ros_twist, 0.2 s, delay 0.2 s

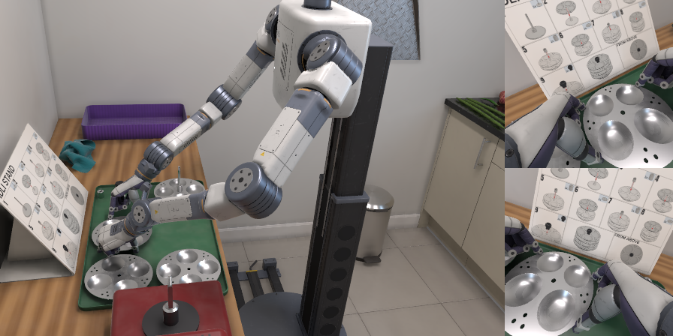R 580 -31 19, 3 35 -93, 100 -9 0, 58, tips 11 -5 125, 13 93 127, 6 43 67, -9 40 59, -21 39 53. L 591 117 19, -3 -35 -94, -100 8 0, 58, tips 10 3 124, 13 -97 126, 7 -44 66, -10 -40 58, -21 -40 53. Base. Camera 466 1201 862, -20 -86 -48, -98 19 6

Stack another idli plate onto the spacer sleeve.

right_twist: {linear: {x: -0.029, y: -0.039, z: 0.111}, angular: {x: -0.03, y: 0.01, z: 0.05}}
right_gripper: {position: 0.043}
right_thumb: {thumb_x: 0.000, thumb_y: 0.000, thumb_z: 0.000}
right_index: {index_x: 0.000, index_y: 0.000, index_z: 0.000}
right_middle: {middle_x: 0.000, middle_y: 0.005, middle_z: -0.007}
right_ring: {ring_x: -0.005, ring_y: 0.003, ring_z: -0.002}
right_little: {little_x: 0.000, little_y: 0.000, little_z: 0.000}
left_twist: {linear: {x: -0.038, y: -0.040, z: 0.110}, angular: {x: -0.01, y: 0.01, z: 0.07}}
left_gripper: {position: 0.043}
left_thumb: {thumb_x: 0.000, thumb_y: 0.000, thumb_z: 0.000}
left_index: {index_x: 0.000, index_y: 0.000, index_z: 0.000}
left_middle: {middle_x: 0.000, middle_y: -0.005, middle_z: -0.008}
left_ring: {ring_x: -0.004, ring_y: -0.005, ring_z: -0.006}
left_little: {little_x: -0.002, little_y: -0.005, little_z: -0.003}
cmd_vel: {linear: {x: 0.000, y: 0.000}, angular: {z: 0.00}}
